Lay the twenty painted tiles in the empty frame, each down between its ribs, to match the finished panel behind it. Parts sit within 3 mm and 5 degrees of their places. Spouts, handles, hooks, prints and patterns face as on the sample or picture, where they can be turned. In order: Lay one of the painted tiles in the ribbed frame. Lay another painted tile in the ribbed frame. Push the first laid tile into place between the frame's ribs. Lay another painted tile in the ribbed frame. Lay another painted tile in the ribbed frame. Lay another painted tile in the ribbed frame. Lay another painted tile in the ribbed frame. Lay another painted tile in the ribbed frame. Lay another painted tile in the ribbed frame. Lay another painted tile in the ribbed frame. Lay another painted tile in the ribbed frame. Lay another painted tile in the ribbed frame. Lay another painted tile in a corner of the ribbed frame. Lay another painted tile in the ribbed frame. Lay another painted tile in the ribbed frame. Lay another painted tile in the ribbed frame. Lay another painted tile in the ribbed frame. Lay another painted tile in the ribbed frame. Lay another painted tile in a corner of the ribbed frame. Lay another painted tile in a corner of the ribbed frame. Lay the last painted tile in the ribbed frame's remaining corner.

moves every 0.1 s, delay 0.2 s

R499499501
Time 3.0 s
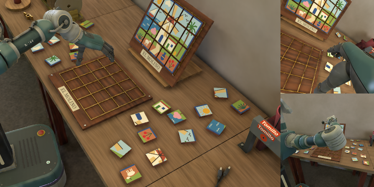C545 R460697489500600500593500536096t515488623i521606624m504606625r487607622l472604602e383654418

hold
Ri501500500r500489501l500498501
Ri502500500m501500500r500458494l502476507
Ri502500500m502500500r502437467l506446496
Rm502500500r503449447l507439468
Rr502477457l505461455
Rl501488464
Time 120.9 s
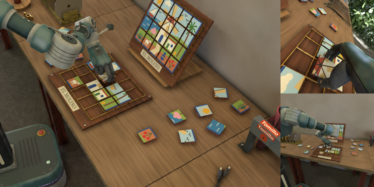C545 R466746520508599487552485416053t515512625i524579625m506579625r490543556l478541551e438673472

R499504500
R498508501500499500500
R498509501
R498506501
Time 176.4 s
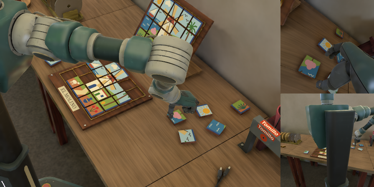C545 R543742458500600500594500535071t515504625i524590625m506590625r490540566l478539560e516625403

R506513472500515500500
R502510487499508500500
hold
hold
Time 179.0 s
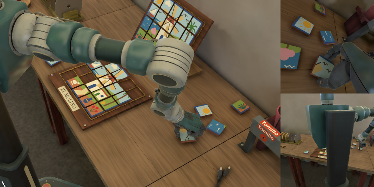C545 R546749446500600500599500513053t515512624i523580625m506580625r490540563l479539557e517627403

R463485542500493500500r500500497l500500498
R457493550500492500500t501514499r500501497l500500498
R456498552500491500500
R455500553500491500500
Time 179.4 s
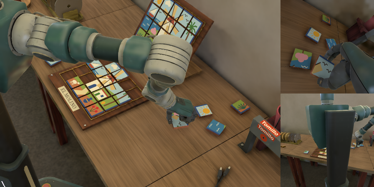C545 R535741459500600500598500521053t515511624i524578626m507579625r490540560l479539554e517628405

R454500553500491501500m499494499r500501498l500501499
R454499553500490502500
R455499553499490504500
R455499553498490505500i499493499r499501499l500501499e503535538
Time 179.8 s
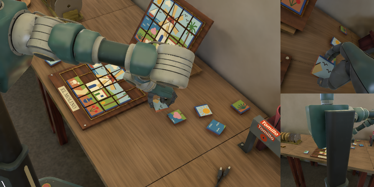C545 R518741480500600500594500533053t515511625i524579626m506579626r490541558l479540552e521643414

R455500552498491505500e501533543
R457502550498491505500
R461506545498492505500
R470510535498494505500
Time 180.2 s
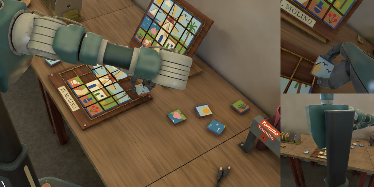C545 R500741502494600497589507546053t515511625i523579626m506579626r490542556l478541551e522657431

R479512523498496504500
R490508511498498502500
hold
hold
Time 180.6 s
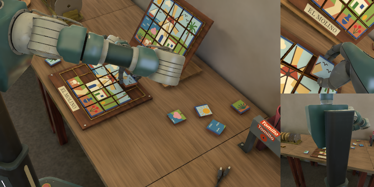C545 R490745515488599493584514552052t515511625i523579626m506579626r490542556l478541551e519665442

hold
hold
R500501500
R501504500500499500500
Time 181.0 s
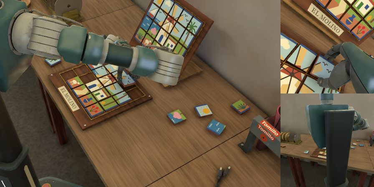C545 R489745515488599492584514552052t515511625i523579626m506579626r490542556l478541551e519665442

R501506500
R501506500
R500505500
R499504500
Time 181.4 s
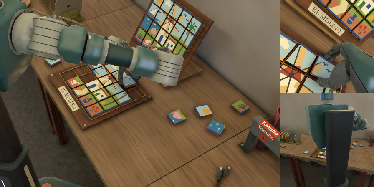C545 R490748515488599492584515553052t515511625i523579626m506579626r490542556l478541551e519665442

hold
hold
hold
R499501498t500511499i500495499m500495499
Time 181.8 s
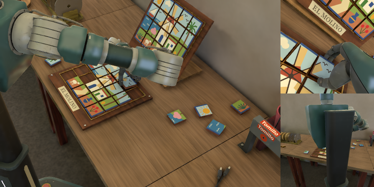C545 R490749515488599492584515553052t515511625i523579626m506579626r490542556l478541551e519666442

R499502498t500504500i500498500m500498500
Rt500499500i500501500m500501500
Rt500499500
R499500499t500499500i500502500m500502500
R499499499t500498500i500503500m500503500
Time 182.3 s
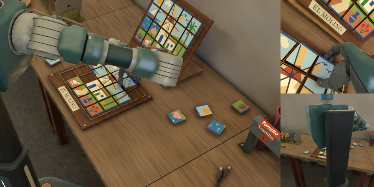C545 R490750515488599492584515553056t515509625i524580626m506580626r490542556l478541551e519666442

R499494499t500495500i500507500m500507500r500499501l500499501
R498487500501499500500t500493500i500509500m500509500r500499504l500499504
R495482504502494498500t500496500l500499503
R492481508503489496500r500499507l501499506
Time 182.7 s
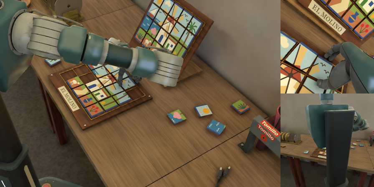C545 R490748515488599492583514553067t515505625i524587626m506587626r490541558l478540553e519665442

R488485514505480494500t500501500
R485490519506473493500r500499505l501499504
R483496521506469494500e501496503
R484500520505470497500e501495504
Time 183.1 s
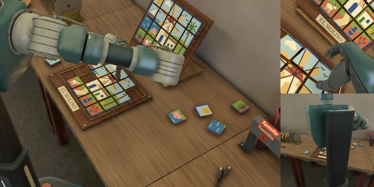C545 R487742520496600496568505573071t515503625i524590626m506590626r490540565l478539559e519664442

R488504516503477499500
R492505511501484499500
R495503505501492500500
hold
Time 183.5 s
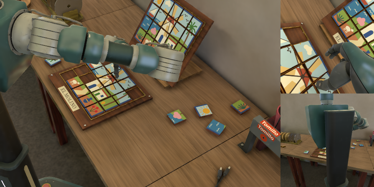C545 R482743527500600499541500591071t515504625i524590626m506590626r490540566l479539559e520663444

hold
hold
R504500498497500501500
R510502496493500502500
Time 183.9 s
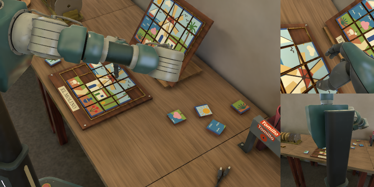C545 R482743528500600500538500592071t515504625i524590626m506590626r490540566l479539559e520663444

R513503495492500503500
R512506495492500503500
R508509496495500502500
R502511498
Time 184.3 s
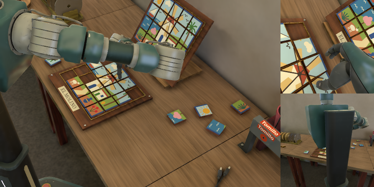C545 R487745526496599491538510592071t515504625i524590626m506590626r490540566l479539559e520661443

R496508497
R494503497
R493500496
R493499496
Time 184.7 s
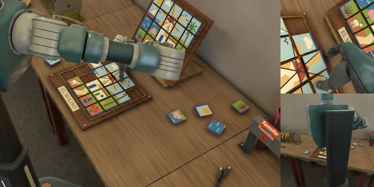C545 R487748525495599489538512592071t515504625i524590626m506590626r490540566l479539559e520662444

hold
hold
R500494500
R500490501
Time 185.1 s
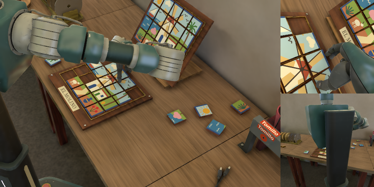C545 R485748524496599489538512592071t515504625i524590626m506590626r490540566l479539559e520662444

R496488503503500499500
R491490505506500497500
R489493506508500496500
R490496507508500497500
